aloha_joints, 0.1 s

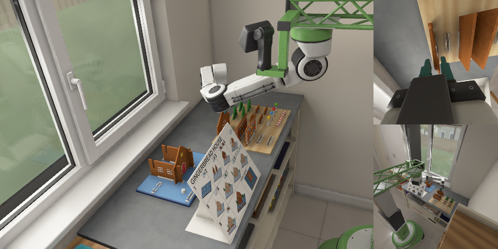R joints -24 67 89 87 -67 -90 27, 783 -199 158, 0 0 -100, -100 -1 0, 26. Torso joints 604. Base. Camera 130 1259 1052, 45 -73 -52, -88 -46 -11
[-0.423, 1.167, 1.554, 1.511, -1.166, -1.565, 0.474, 0.27, 0.604, 0.000, 0.000, 0.000]

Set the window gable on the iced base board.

[-0.422, 1.167, 1.553, 1.512, -1.166, -1.566, 0.472, 0.02, 0.604, 0.000, 0.000, 0.000]
